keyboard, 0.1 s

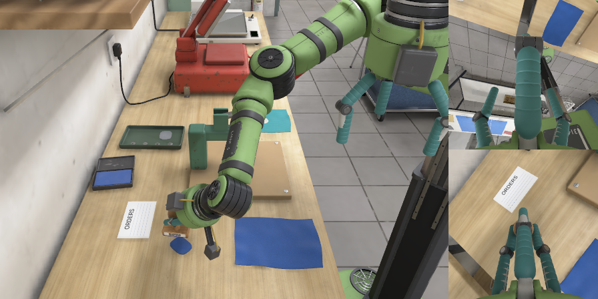R -114 603 600, -54 68 50, 48 -24 85, 29. L 202 264 402, 0 100 0, -71 0 71, 102. Camera 694, 0 58 82, 100 0 0

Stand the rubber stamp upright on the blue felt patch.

R> d1 f3 s1 x29
